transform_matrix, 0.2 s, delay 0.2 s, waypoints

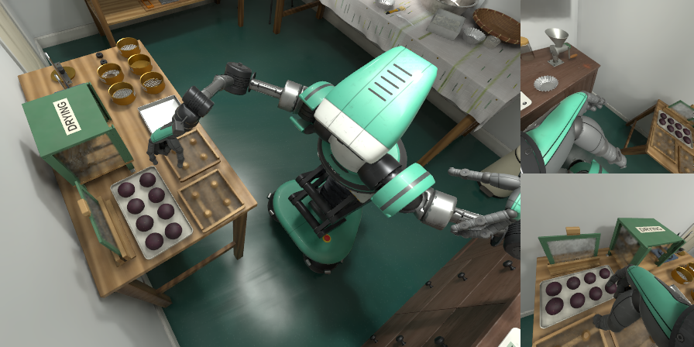R 663 -255 195, 21 32 -92, 73 -68 -7, 40, tips 15 9 124, 15 84 125, 6 43 74, -10 40 66, -21 39 60. L 244 286 432, 46 -63 -63, -65 -72 24, 96, tips 15 12 123, 21 -106 124, 4 -106 125, -13 -107 122, -28 -104 102. Base. Camera 726 228 891, -34 -38 -86, -82 57 8
right matrix: 0.645 0.734 0.209 0.663 0.664 -0.675 0.321 -0.255 0.377 -0.068 -0.924 0.195; gripper: 0.040; thumb: 0.015 0.009 0.124; index: 0.015 0.084 0.125; middle: 0.006 0.043 0.074; ring: -0.010 0.040 0.066; little: -0.021 0.039 0.060
left matrix: 0.603 -0.655 0.455 0.244 -0.306 -0.717 -0.626 0.286 0.737 0.239 -0.633 0.432; gripper: 0.096; thumb: 0.015 0.012 0.123; index: 0.021 -0.106 0.124; middle: 0.004 -0.106 0.125; ring: -0.013 -0.107 0.122; little: -0.028 -0.104 0.102
base: 0.000 0.000 0.000

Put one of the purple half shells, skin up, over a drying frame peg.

right matrix: 0.662 0.716 0.221 0.697 0.669 -0.698 0.256 -0.272 0.338 -0.022 -0.941 0.159; gripper: 0.039; index: 0.015 0.085 0.125; ring: -0.010 0.040 0.065
left matrix: 0.601 -0.657 0.454 0.245 -0.309 -0.716 -0.627 0.286 0.737 0.237 -0.633 0.432
